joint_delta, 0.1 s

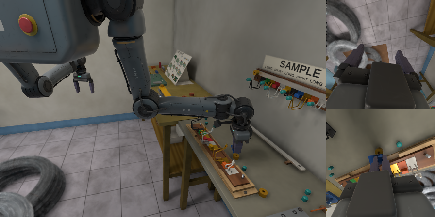R joints 7 2 83 91 12 -87 -10, 137 -674 885, 11 -11 -99, -99 -8 -10, 13. L joints 14 -4 7 89 -24 -104 17, 505 238 956, 0 0 -100, 0 -100 0, 94. Torso joints 592. Base. Camera -493 -440 1387, 88 13 -46, 15 -99 0

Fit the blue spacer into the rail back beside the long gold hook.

R453469407546639498671488 B500500500
